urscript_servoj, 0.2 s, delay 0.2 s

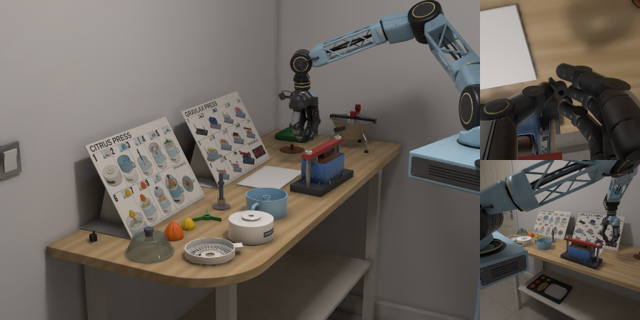R joints 41 64 63 86 117 -70 -62, 822 -87 135, 1 -7 -100, 10 -99 7, 18, tips 0 -20 175, 30 3 177, 0 21 178, -30 8 177. Torso joints 585. Base. Camera -857 1964 813, 67 -68 -28, -71 -70 0
servoj([0.7091, 1.1156, 1.0923, 1.4949, 2.0335, -1.2134, -1.0789])
rq_move(225)
set_thumb([0.000, -0.020, 0.175])
set_index([0.030, 0.003, 0.177])
set_middle([0.000, 0.021, 0.178])
set_ring([-0.030, 0.008, 0.177])
set_torso([0.585])
set_base([0.000, 0.000, 0.0000])

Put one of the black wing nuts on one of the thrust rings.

servoj([0.8758, 0.9848, 1.1784, 1.7267, 2.0936, -1.2034, -1.0734])
rq_move(251)
set_thumb([0.000, -0.013, 0.173])
set_index([0.030, 0.002, 0.176])
set_middle([0.000, 0.013, 0.176])
set_ring([-0.030, 0.006, 0.177])
set_base([0.000, 0.000, -0.0001])
